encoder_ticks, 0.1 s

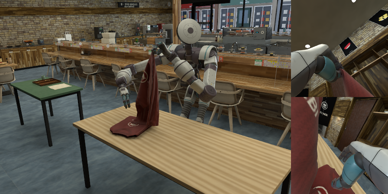R joints 92 48 -71 85 94 -35 -9, 871 -161 219, 11 36 -93, 77 56 31, 80, tips 22 8 153, 30 108 154, 6 108 154. L joints 82 21 -44 130 -31 -73 49, 724 14 669, 98 1 -17, -17 1 -98, 0, tips 20 -46 153, 30 -64 155, 8 -55 151. Torso joints 450. Base. Camera 2315 1165 909, -75 -59 -30, -61 79 -4
3090,2594,1244,3021,3113,1646,1942,80,22,8,153,30,108,154,6,108,154,2979,2290,1545,3524,1697,1214,2606,0,20,-46,153,30,-64,155,8,-55,151,450,0,0,2048

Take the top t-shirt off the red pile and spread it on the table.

3066,2635,1267,3052,3178,1643,1968,81,22,8,153,31,109,155,6,108,154,3004,2290,1557,3522,1705,1208,2595,1,26,-83,137,28,-36,142,7,-51,148,449,0,0,2048
